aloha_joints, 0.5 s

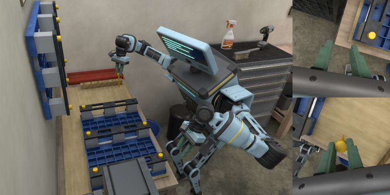R joints 134 77 -74 114 -77 103 10, 439 -391 243, 18 10 -98, 50 -87 0, 20. L joints 121 74 -62 124 -90 98 44, 457 350 228, 37 -3 -93, -10 -100 0, 33. Torso joints 350. Base. Camera 965 873 974, -42 -71 -56, -88 48 5
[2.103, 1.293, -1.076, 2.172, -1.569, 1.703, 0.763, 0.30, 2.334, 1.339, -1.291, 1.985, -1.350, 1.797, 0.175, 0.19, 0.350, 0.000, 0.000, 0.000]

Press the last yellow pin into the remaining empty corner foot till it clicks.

[2.104, 1.294, -1.075, 2.172, -1.568, 1.703, 0.763, 0.30, 2.338, 1.092, -1.275, 2.124, -1.321, 1.753, 0.561, 0.00, 0.350, 0.000, 0.000, 0.000]
